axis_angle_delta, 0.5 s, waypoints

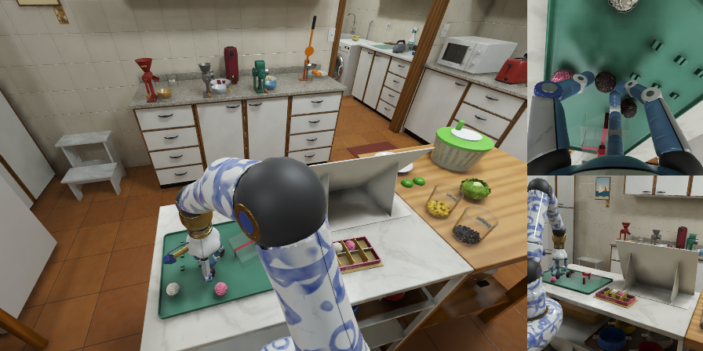R 438 191 34, 1 0 -100, 100 -3 1, 25, tips 0 -42 146, 9 5 147, -9 5 147. Base. Camera 24 131 651, 77 -19 -61, -24 -97 0

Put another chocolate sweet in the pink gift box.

position: -0.1 0.0 0.1; rotation: -0.14 0.70 0.71 0.8; gripper: 0.3; thumb: 0.0 0.7 0.0; index: -0.4 -0.3 0.0; middle: 0.5 -0.3 -0.1
base: 0.0 0.0 0.0
